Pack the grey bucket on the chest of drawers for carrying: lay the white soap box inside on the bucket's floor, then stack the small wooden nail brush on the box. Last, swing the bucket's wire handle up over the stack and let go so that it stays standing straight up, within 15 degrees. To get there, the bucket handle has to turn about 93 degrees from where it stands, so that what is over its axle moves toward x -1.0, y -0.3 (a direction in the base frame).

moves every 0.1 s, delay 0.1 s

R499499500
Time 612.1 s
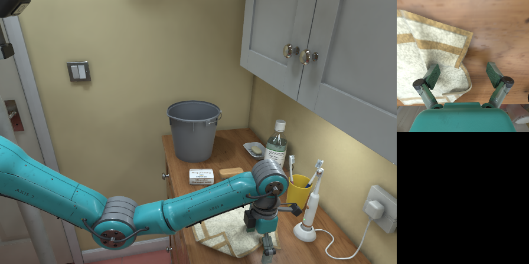C527 R541649381500600500522500402096

R497495501500500496500
R494488502501500490500
R488480505501499486500
R483472508501497484500
R481470511500493485500
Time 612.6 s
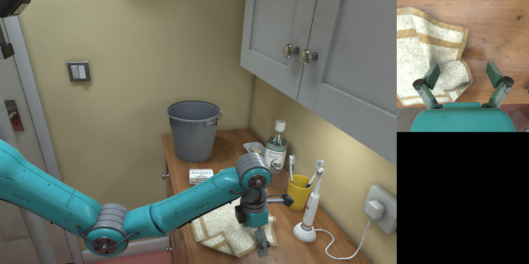C527 R538643383516599501523497403096

R481475513499488488500
R484481514497485491500
R487486514496484493500
R489489514496483495500
R490491513496482496500
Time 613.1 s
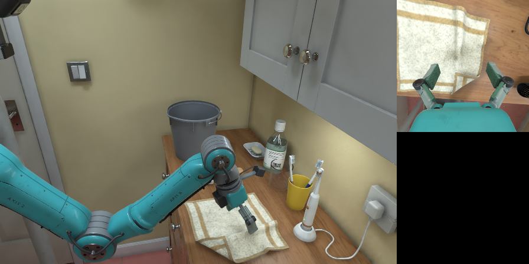C527 R529632390535594504545487412096

R490493513495482496500
R490494514495482496500
R491494514495483497500
R491496514494483497500
R491497515494483497500
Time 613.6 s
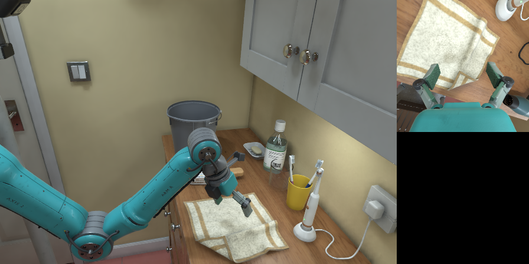C527 R524629397539592508571476434096

R491497515494483497500
R492497515494483497500
R492498515494483498500
R492498515494483498500
R492498515494483498500
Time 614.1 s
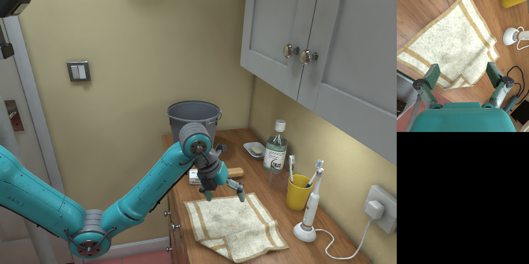C527 R520628406541591510587465464096

R492499516493482498500
R492499516493483497500
R492499515494483497500
R492499516494483498500
R492499516493483498500
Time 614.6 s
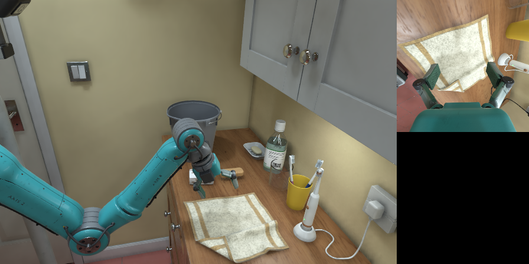C527 R516628415541590513591458499096

R492498515493483497500
R492498515493483497500
R492499516493483498500
R492500516493483498500
R492499515493484497500
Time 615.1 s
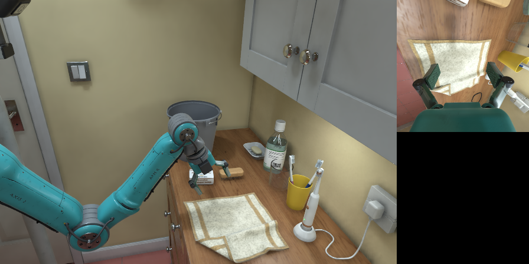C527 R512628424541590514583456535096

R492499515493484497500
R492499515493483497500
R492499515493483497500
R492498515492484498500
R493498515492484498500
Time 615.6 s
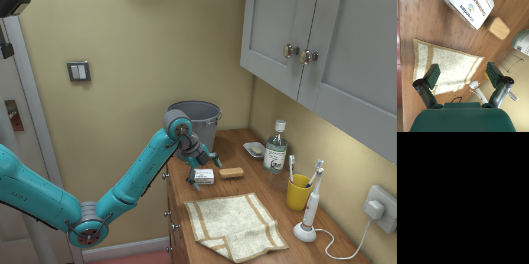C527 R508628432542590514564460565096

R493499515493483497500
R492499515493483497500
R492499515492484497500
R492498516492484497500
R491499517492483497500
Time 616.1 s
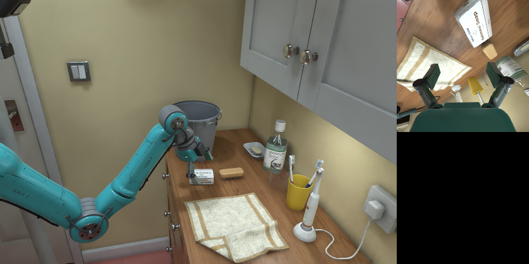C527 R504628441542590514538469587096

R490499520492484498500
R488499525493485498500
R487498526494488498500
R487499524496492498500
R491499517499496499500
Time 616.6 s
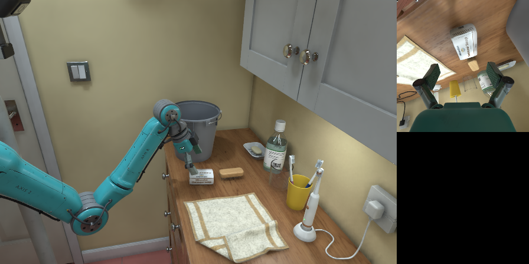C527 R498628454542590513511480597096

R496499507
R499498501500500500500
hold
hold
R499499499
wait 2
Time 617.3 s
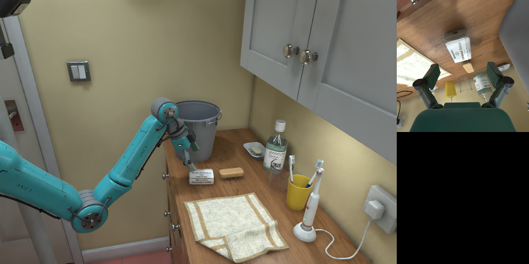C527 R496629457543590513509481598096

R498498499
hold
R499498499
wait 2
R502507500498498502500
R505515501495495504495
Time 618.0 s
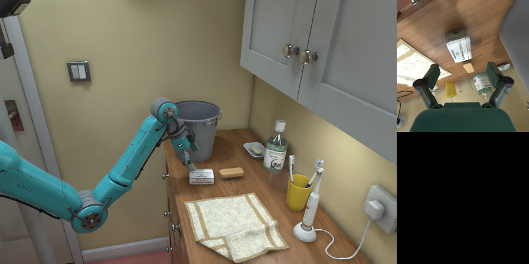C527 R496629457542590513509481598096

R506519501494493505500
R506519500494493505491
R506520500494494506500
R505519500495495506500
R503515500496497504500
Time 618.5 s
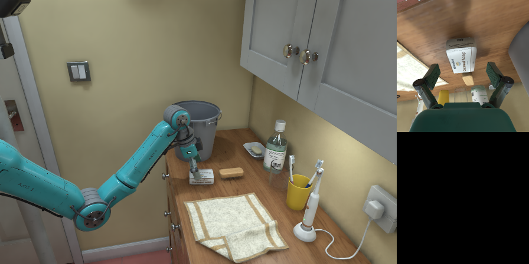C527 R500640458531595507498493600096

R502511500498499503500
R501505500499500501463
R500501499
R499499500500500500500
hold
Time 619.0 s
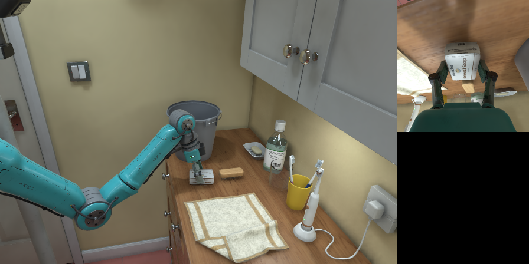C527 R501645458528596504497497600061

hold
R500484499502500497500
R500467500505501493500
R500458501508505491500
R500458502510509492500
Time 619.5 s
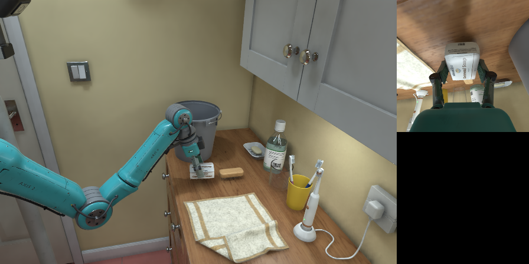C527 R501636458534594509498491600061

R500462503511512494500
R499467503511513496500
R499472502511513497500
R500474502511514498500
R500475502511514499500
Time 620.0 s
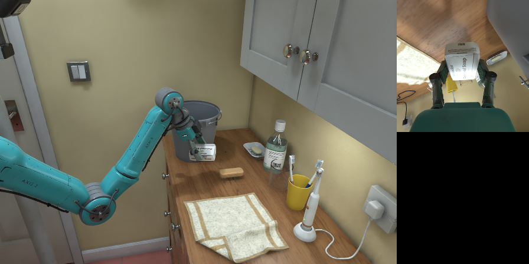C527 R502618460546587518520470593061

R499475502511513499500
R499475501512513499500
R500475501512513499500
R500476502512513499500
R499476503512513500500
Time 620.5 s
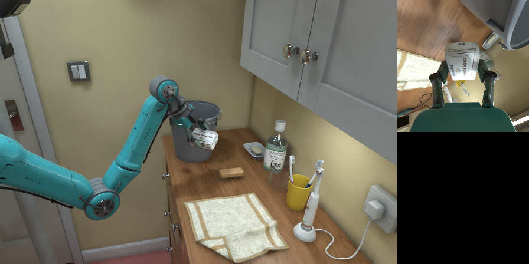C527 R502604461552582524542451576061

R499475503512513501500
R499475504513513501500
R499476506513512501500
R499476507513512501500
R499476509513512502500
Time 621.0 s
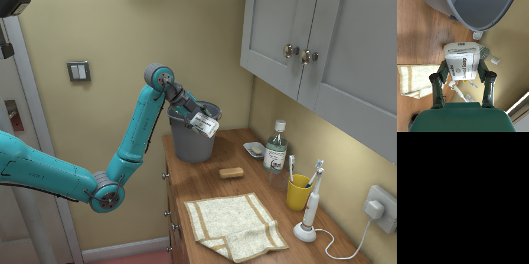C527 R502592464557576530559436550061

R499478511513512503500
R498479514512512504500
R498481516512511505500
R498483518512512505500
R498487520511512506500
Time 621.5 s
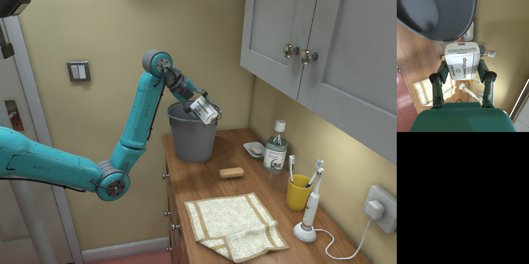C527 R501581472559573534572434518061

R498490522511512507500
R498492522510512508500
R498495522509512509500
R498497523509512509500
R497498523509512509500
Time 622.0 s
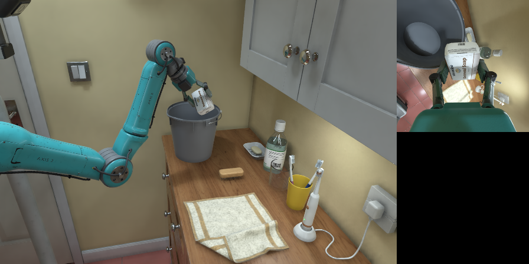C527 R501578485555576534583445488061

R497499523508513509500
R498500524507513510500
R497500527506512510500
R497500532504512510500
R497500535502511510500
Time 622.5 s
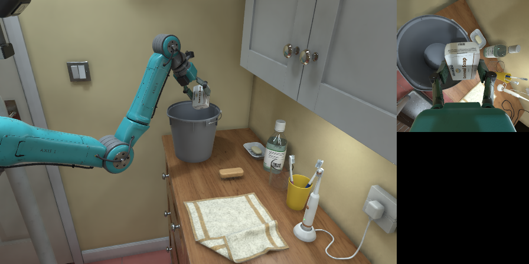C527 R500578500548582531585465461061

R497499531499507508500
R497499523498503505500
R498499513499501502500
hold
hold
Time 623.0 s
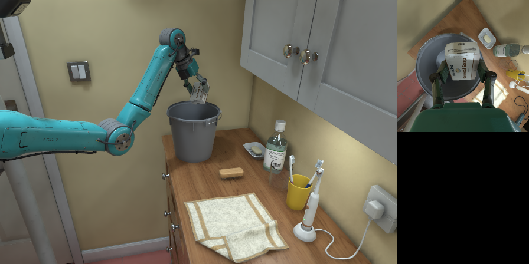C527 R499579513542587525584474453061

hold
hold
R499513499498500503500
R498529499496500505500
R498540498494500506500
R497544498493500507500
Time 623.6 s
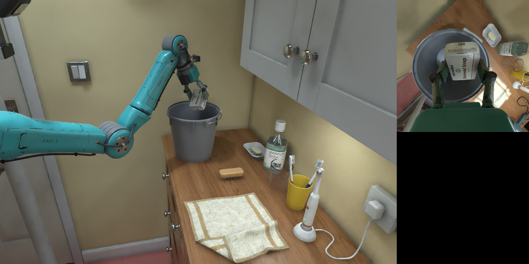C527 R499588513537590522586476454061

R498546498491500509500
R498547498490500510500
R498545498490500510500
R497542498489500511500
R497536498489500511500
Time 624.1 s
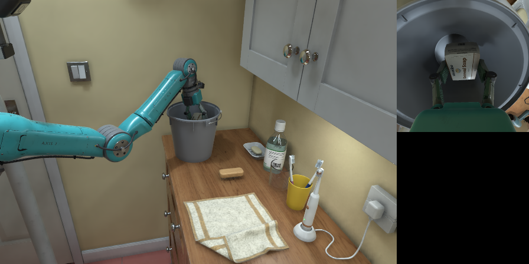C527 R498615513520598504589484458061

R498532498489500511500
R499530498489500512500
R498529497489500511500
R496527496491499509500
R495526495493499507500
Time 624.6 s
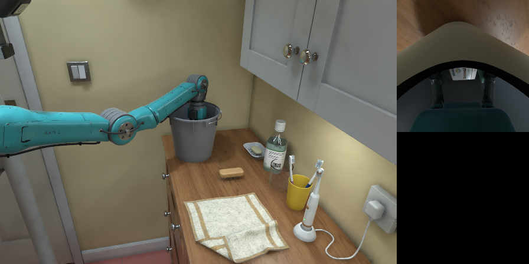C527 R497634512498598481592494461061

R496521496496500504500
R497515497498500502500
R499508498
hold
hold
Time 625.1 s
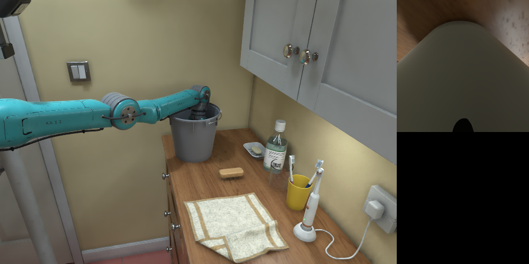C527 R496644511492597475592497462061

hold
R499499499501500500516
hold
hold
hold
hold
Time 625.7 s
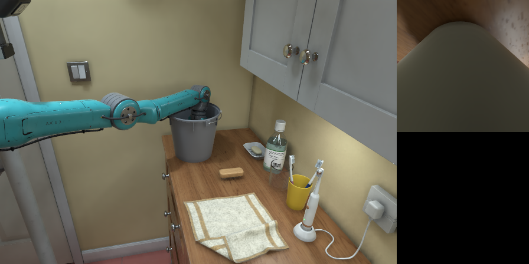C527 R496644511492597475592498461066

hold
hold
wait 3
R498497498
hold
hold
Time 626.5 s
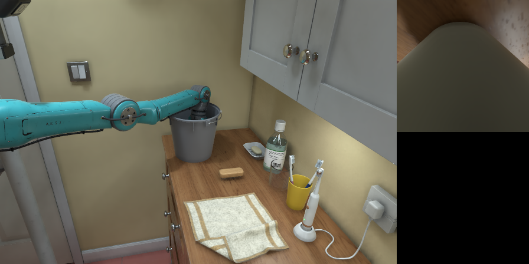C527 R496644511492597476592498461077

R499484499500500499500
R500469499502500498500
R502459501503500497500
R504454503503500496500
R507449508503500497500
